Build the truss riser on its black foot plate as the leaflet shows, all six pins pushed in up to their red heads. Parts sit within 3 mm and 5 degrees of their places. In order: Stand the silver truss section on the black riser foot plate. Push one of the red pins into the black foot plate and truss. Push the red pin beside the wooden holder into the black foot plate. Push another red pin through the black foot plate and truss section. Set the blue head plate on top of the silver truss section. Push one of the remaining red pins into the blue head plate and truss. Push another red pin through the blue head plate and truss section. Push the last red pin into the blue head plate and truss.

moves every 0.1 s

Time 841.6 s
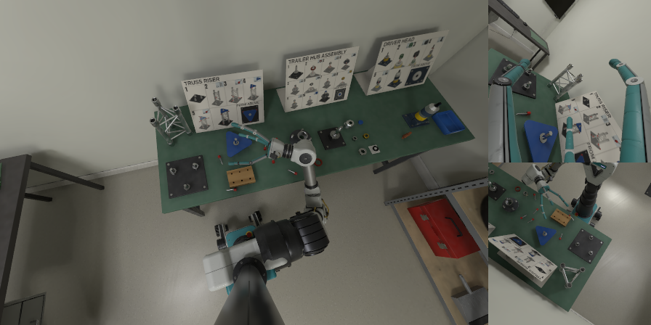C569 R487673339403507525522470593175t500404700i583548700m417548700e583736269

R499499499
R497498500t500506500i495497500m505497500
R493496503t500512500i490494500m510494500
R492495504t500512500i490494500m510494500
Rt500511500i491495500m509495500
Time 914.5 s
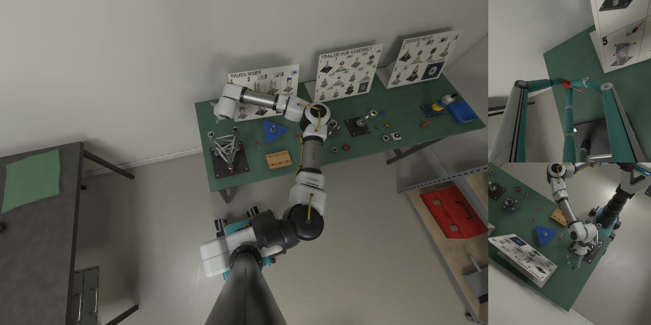C569 R457721407474582550570552451014t500479700i508504700m491503699e561649348

R443511449487485488500
R451518448485486485500
R461526449482486482500
R468534449480487479500
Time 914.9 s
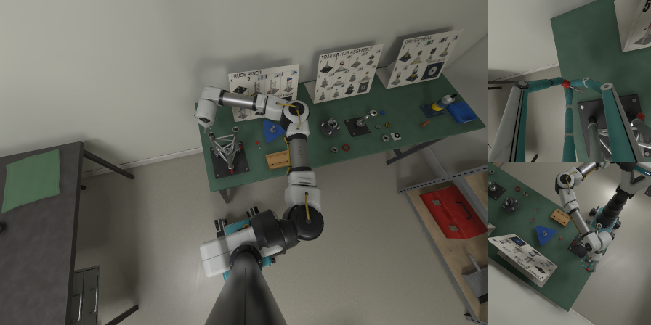C569 R441727390481592533584533456014t500479700i508504700m491503699e541649351

R478540451479487478500
R486543454479488479500
R495543458481490481500
R502540464483492484500
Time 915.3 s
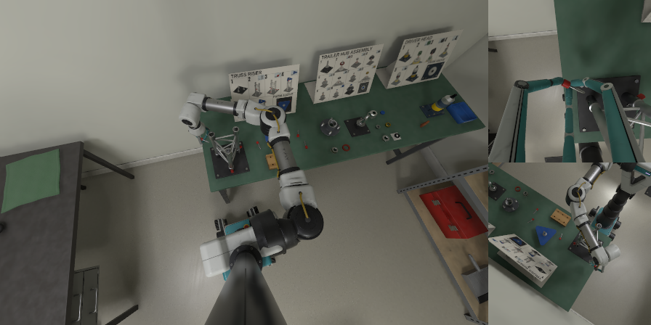C569 R437741374501600510593503464014t500479700i508504700m491503699e523656349

R506534470487493487500
R508527477490495491500
R508518484494497494500
R508511490
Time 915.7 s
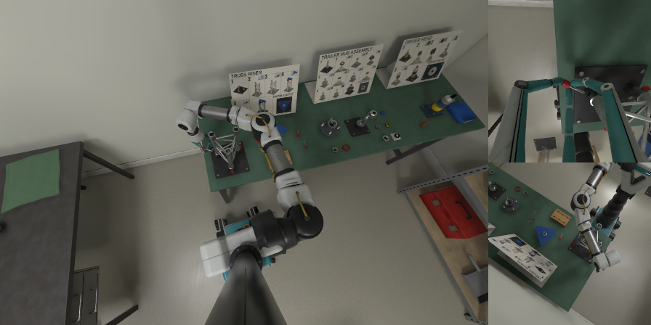C569 R440751365512599497595487471014t500479700i508504700m491503699e517662347

R505505494
hold
hold
hold
hold
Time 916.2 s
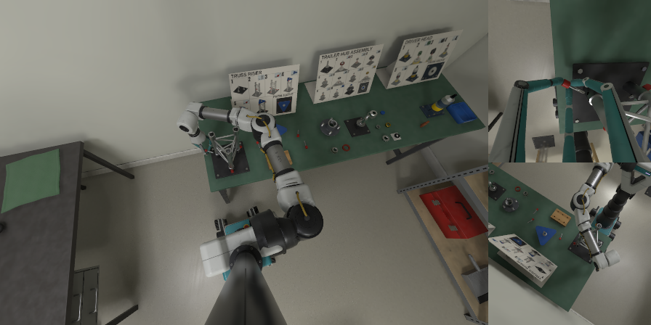C569 R441753364513599496595486471014t500479700i508504700m491503699e517663347

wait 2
R501499499500499500500
R503499498500498501500
R505499498500498502500
R507499497
R507499497500499502500
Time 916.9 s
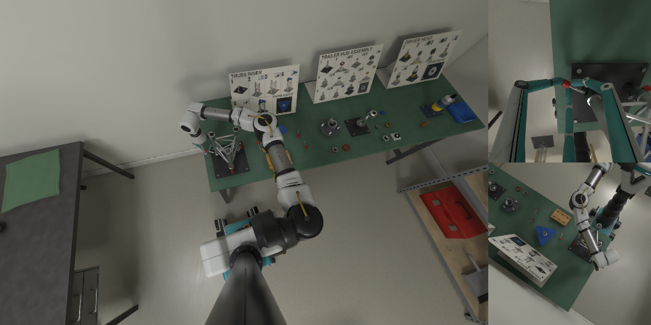C569 R443753364512599496595487473014t500479700i508504700m491503699e519663348

R507499496
R507499497
R507499497
R507499497500500499500
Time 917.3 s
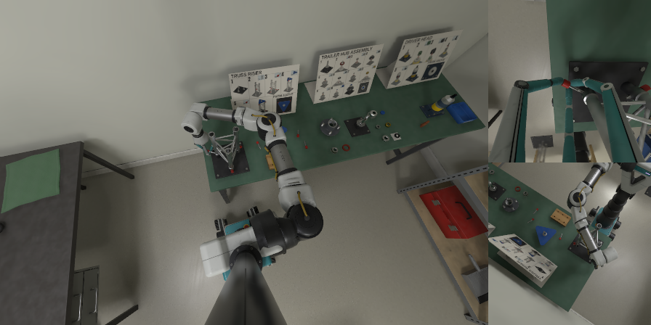C569 R445753363511599496596489473014t500479700i508504700m491503699e523663348

R507499497
R507499497500500497500
R507499497499500496500
R506499497499500495500
